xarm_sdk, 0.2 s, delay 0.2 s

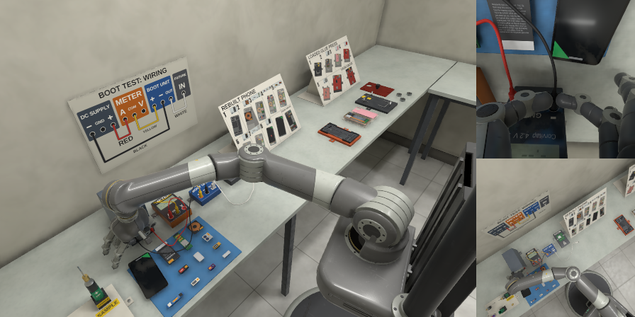R 752 269 869, 25 -6 -97, 25 97 1, 4, tips 0 -16 158, 30 95 176, 0 10 162, -30 94 176. Base. Camera 83 592 1721, 43 -64 -63, -85 -52 -6
arm.set_servo_cartesian([751.7, 269.3, 869.0, 179.7, 15.1, 165.5])
arm.set_gripper_position(20)
arm.move_thumb(0.0, -16.4, 158.0)
arm.move_index(30.3, 95.1, 176.2)
arm.move_middle(0.0, 10.4, 161.6)
arm.move_ring(-30.3, 94.0, 176.3)
base.move(0.0, 0.0, 0.0)

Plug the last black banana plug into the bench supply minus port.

arm.set_servo_cartesian([751.9, 267.9, 869.8, 179.8, 15.2, 165.6])
arm.set_gripper_position(35)
arm.move_thumb(0.0, -19.0, 158.1)
arm.move_index(30.3, 94.1, 176.1)
arm.move_middle(0.0, 12.4, 161.6)
arm.move_ring(-30.3, 94.1, 176.2)
